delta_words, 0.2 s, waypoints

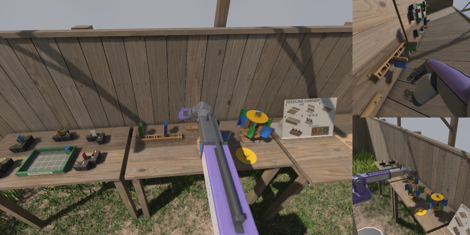R 59 650 784, 13 76 64, -99 10 8, 21, tips 14 29 122, 24 66 123, 6 66 123, -8 31 78, -18 32 70. Base. Camera 875, 0 63 78, 100 0 0

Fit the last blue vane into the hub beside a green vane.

R left 55 down 17 away 12 tipnear 1 ccw 4 tipleft 1 close 1t500500500m500500500r500500499l500500501 B500500500
